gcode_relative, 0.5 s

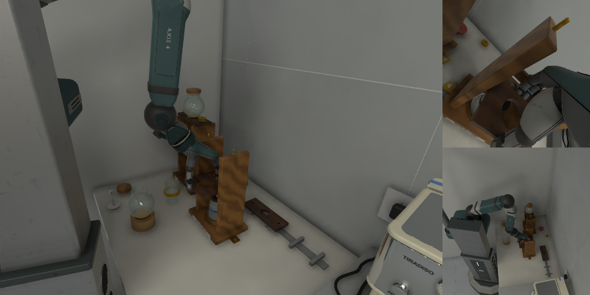R 69 -394 161, -14 -2 -99, 20 -98 -1, 76, tips 14 -1 125, 21 89 125, 4 92 125. Base. Camera -507 -252 540, 87 -28 -41, -29 -96 4

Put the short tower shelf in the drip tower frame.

G91 G1 X3.4 Y-10.8 Z0.3 A0.0 B0.0 C0.0 S61.6
